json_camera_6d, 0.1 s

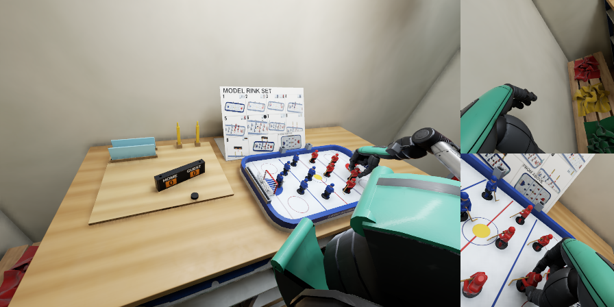R 473 68 651, -10 82 57, -32 -57 76, 8, tips 15 30 124, 15 61 125, 6 45 63, -10 42 56, -22 42 51. L -522 266 -115, -10 82 56, 71 45 -54, 96, tips 15 12 123, 21 -106 124, 4 -106 125, -13 -107 122, -28 -104 102. Base. Head -46 29. Camera 439, 10 -82 -56
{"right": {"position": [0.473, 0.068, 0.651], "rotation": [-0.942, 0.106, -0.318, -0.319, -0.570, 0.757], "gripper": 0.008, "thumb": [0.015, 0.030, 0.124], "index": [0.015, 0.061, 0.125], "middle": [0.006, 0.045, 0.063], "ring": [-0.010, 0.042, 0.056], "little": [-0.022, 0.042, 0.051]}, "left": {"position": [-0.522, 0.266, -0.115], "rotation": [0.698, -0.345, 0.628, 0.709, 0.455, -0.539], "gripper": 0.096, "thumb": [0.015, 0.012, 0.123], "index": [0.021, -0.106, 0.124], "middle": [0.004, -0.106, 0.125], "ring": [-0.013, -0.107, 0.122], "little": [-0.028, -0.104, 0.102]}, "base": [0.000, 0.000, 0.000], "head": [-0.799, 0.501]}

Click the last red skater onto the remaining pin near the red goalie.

{"right": {"position": [0.473, 0.068, 0.651], "rotation": [-0.942, 0.106, -0.318, -0.320, -0.571, 0.756], "gripper": 0.000, "thumb": [0.015, 0.033, 0.123], "index": [0.016, 0.057, 0.124], "middle": [0.006, 0.045, 0.063], "ring": [-0.011, 0.042, 0.056], "little": [-0.021, 0.042, 0.052]}, "left": {"position": [-0.523, 0.266, -0.115], "rotation": [0.698, -0.345, 0.628, 0.709, 0.455, -0.538], "gripper": 0.096, "thumb": [0.015, 0.012, 0.123], "index": [0.021, -0.106, 0.124], "middle": [0.004, -0.106, 0.125], "ring": [-0.013, -0.107, 0.122], "little": [-0.028, -0.104, 0.102]}, "base": [0.000, 0.000, 0.000], "head": [-0.796, 0.500]}
